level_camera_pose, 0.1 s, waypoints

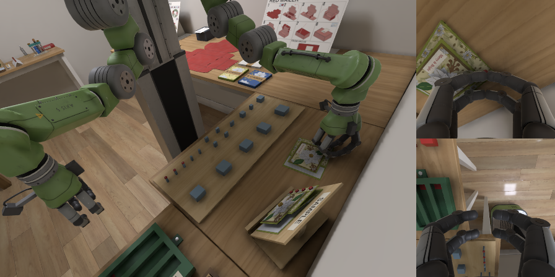R -367 401 242, 2 100 3, -71 0 70, 22, tips 18 -19 131, 18 19 130, -18 19 131, -18 -19 130. L 293 505 417, 1 100 -7, 99 -1 13, 0, tips 19 7 130, 18 -5 130, -18 -6 131, -18 6 131. Base. Camera 1312, -12 67 73, 98 18 0
R408600311502600503429500570022t500500500i500500500m500500500r500500500 L573626354501600493599499513000t500500500i500500500m500500500r500500500 B500500500

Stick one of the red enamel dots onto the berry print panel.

R408600311503600502429500570022t500499500m500500499 L573628355501600493599500513000t500495498i500506497m500508496r500492496 B500499500
